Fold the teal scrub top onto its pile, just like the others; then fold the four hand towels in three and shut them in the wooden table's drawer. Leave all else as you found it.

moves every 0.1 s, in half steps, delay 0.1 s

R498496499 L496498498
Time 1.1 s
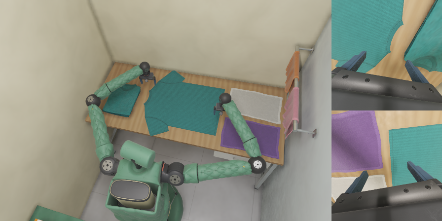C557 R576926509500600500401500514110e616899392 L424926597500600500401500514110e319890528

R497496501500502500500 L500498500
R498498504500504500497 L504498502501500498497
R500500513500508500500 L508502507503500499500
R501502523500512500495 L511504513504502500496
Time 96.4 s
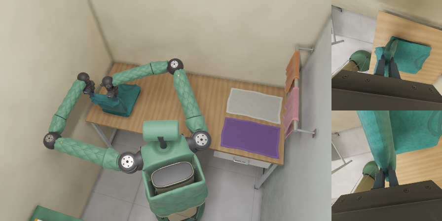C557 R366893535500600500525500597011e492822547 L317893547500600500524500597010e283853426

hold
hold
R505496496 L502496496
hold
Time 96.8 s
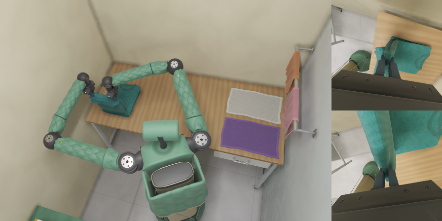C557 R366893534500600500525500597011e492822546 L317893547500600500524500597010e283853426

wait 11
R502498496 L502496496
R501500494 L501498494
R501504489 L501502489
R501508485 L501506485
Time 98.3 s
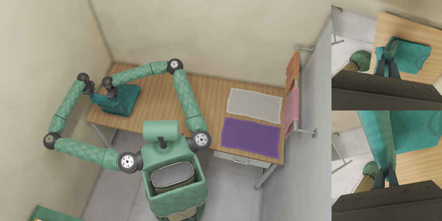C557 R366893533500600500525500597011e491822546 L316893546500600500524500597010e282854425

R499510481 L501510482
R500514479 L500514479
R500518479e479514500 L497518480
R499518481 L499518481
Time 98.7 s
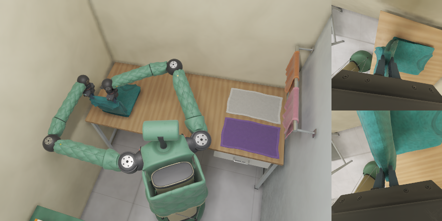C557 R365897530500600500525500597011e490823546 L316896542500600500524500597010e281855421

R500520484 L501520485
R502522488 L502520488
R503520495 L501520494
R506518501 L504518502
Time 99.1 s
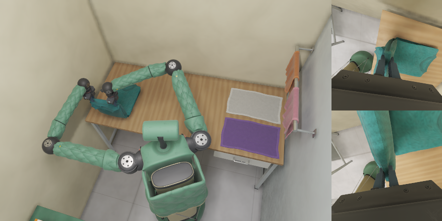C557 R364902527500600500525500597011e488825547 L315902539500600500524500597010e280858419

R508518514 L507516515
R511516526 L511514526
R514514533 L512514532
R516514534 L513514534
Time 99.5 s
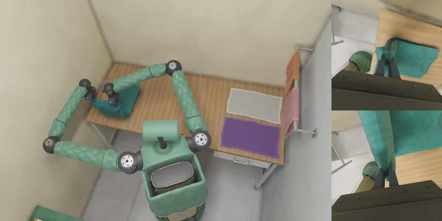C557 R366906531501600500525500597011e490828548 L317906544500600499524501597010e281859424

R514512533 L516512534502500501500
R513510534 L514510533
R515510535 L513510534e515502547
R515512535 L514512537e517498548
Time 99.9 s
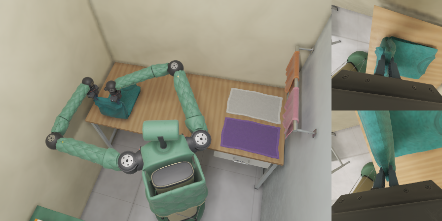C557 R368910539500600500525500597011e493831550 L319910552500600500525500597010e283859431

R516514538 L516512538
R516516538 L516512538
R514514537 L513512539
R513516534499498502500 L512516536
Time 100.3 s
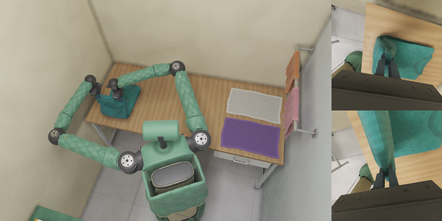C557 R370914548500600500525500597011e496834552 L322913560500600500525500597010e286859439

R513518534 L513518534499498502500
R515522535497498501500e498532508 L513520534497498501500
R515522535495498502500e496530507 L513522534496500503500
R513524534e495540509 L513526534496500503500
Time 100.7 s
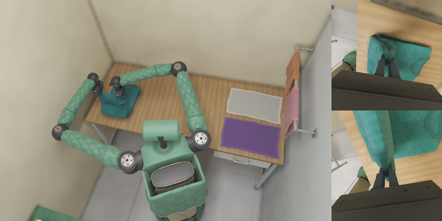C557 R373919556500600498524502597011e498838554 L323918569500600498524502597010e290861448

R513528534497500501500e495544509 L515528535495498502500
R514530533495500502500 L513528534
R513528534 L511528534496498503500
R513528534496498503500 L512528532496500503500
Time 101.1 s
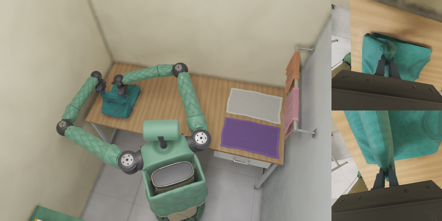C557 R375926565499600494525506597011e500845556 L326926578498600494524506597010e295863458

R512530532497498501500 L512528532496500503500
R513528530497500501500 L510528531496500503500e535516553
R512530527497500501500 L511528529e535518553
R511530529497498501500 L511528529497498501500e535522549
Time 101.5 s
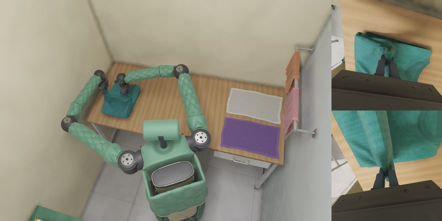C557 R377933572498600491525509596011e501850557 L328933585497600491525509596010e299865466

R511532529497498501500 L511530529e537528552
R511530529497500501500 L509528530499500502500e539522553
R511532526497500501500 L511530526497500501500
R511524526 L511524526
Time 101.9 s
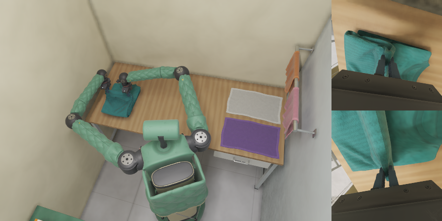C557 R378940578498599489525511596011e502857558 L329940591497599489525511596010e305868473

R512526520499498502500 L509526521499498502500
R508524518497498501500 L507524517498498504500
R507520515 L507520515
R507516513 L507514513499500502500
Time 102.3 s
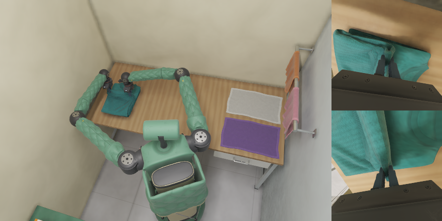C557 R380946583497599487524513596011e502862558 L331946596497599487524513596010e309872479

R506514510499500502500 L506510510
R506510506 L505508507
R507504504 L504506505
R504500502
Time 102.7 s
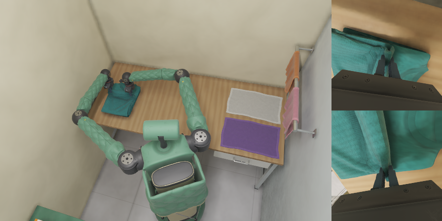C557 R380950585496599487525514596011e502864558 L331949598496599487524514596010e311873481

L502498501
R503498499
hold
hold
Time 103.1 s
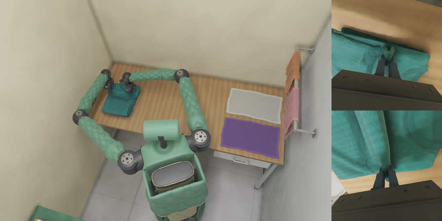C557 R380950586496599487525514596011e502864558 L331950598496599487524513596010e311873481

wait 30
R504498502 L502498501
R504498505 L504498505
R507500508 L506500510
R508500511 L505500512500500500500
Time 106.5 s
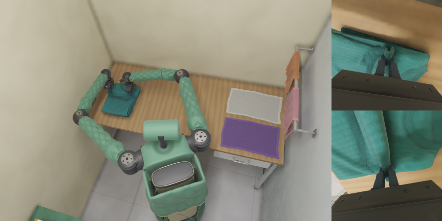C557 R381950587496599487525514596011e502864558 L332950599496599487524514596011e312874482

R507502513 L505500512
R506500510 L505500512
R505500507 L506500510
R505500507 L503498506
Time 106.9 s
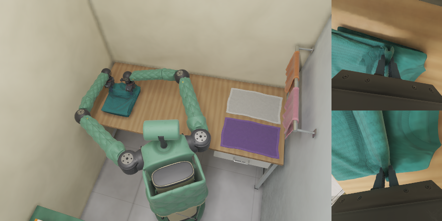C557 R381951590496599486525514596011e502865558 L332951602497599486524514596011e315875485

hold
hold
hold
hold
hold
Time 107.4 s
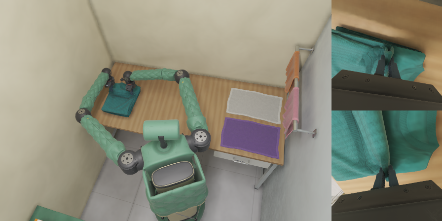C557 R381951590496599487525514596011e502866558 L332951603497599487524514596011e315875485

hold
R504496500503498499506 L502496501502500501507
L502496501504500500500
R503496499504500497510 L503496499505500498510
R504496497505500498504 L503496499505500498503
R502494496505500498500 L501494498504500500503
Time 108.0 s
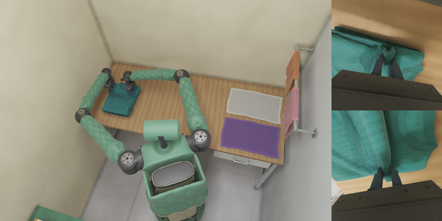C557 R382951591497599489525512596022e501864558 L332951603497599489525511596021e314875484

R504494497505500498500 L502494496504500500500
R502494496505500498516 L502494496505500498518e510506510
R502494496507500499500 L502494496508500498500
R500492496507500499530 L502492496508500498512
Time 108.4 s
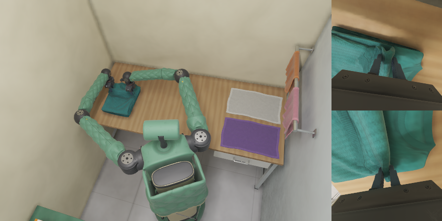C557 R382950590498600494525507597029e501861558 L332950603498600494525506597034e312873482

R502496496508500498500 L503496495508500498500
R502492496508500498515 L503492495508500498515
R499492493508500498500 L501492494510500499500
R498490492511500497516 L504490493510500499516
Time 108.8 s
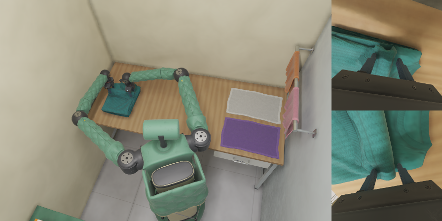C557 R382950590500600499525501597061e500859558 L332950602500600499525501597061e308874478

R496490491511500497500 L502488488508500498500
R494488490510500499516 L503488486508500498516
R493490487510500499500 L502490483511500497500
R492490486508500498515 L502490483511500497516
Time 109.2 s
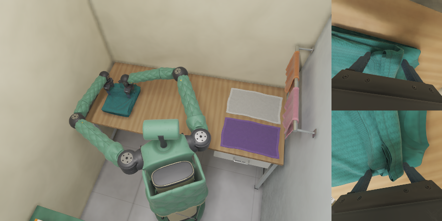C557 R380948588501600507525493597094e498855557 L332948600501600506525494597093e304874472

R490490485508500498500 L503490481508500498500
R490492485511500497500 L502492483508500498500
R490498485511500497500 L502498483511500497500
R491504484511500497500 L503504481511500497500
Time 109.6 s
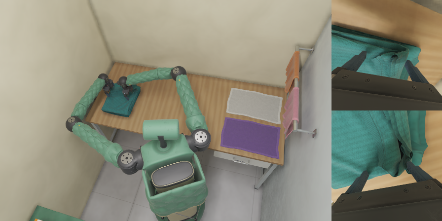C557 R377947585504599514525486596109e494852556 L332947597503599514525486596109e299875465

R491508484511500497500 L504508480511500497500
R491510484513500498500 L503510481513500498500
R494508490511500497500 L505508487511500497500
R499502497508500498500 L508502493508500498500e499510497
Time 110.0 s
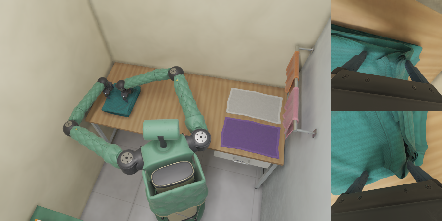C557 R375950582506597522524477594109e490850554 L333950593505597522524477594109e295877459

R503500506e478512495 L510500503505500498500
R507500513 L511498513
R511496522 L512496525
R513500530 L513498530
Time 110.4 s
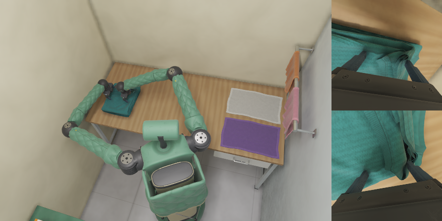C557 R376951585507597525524474594109e490850554 L335951596506597525524474594109e296877461

R515498535 L513496534
R515498540 L515496540
R516496545 L514496544
R516496545 L516496545
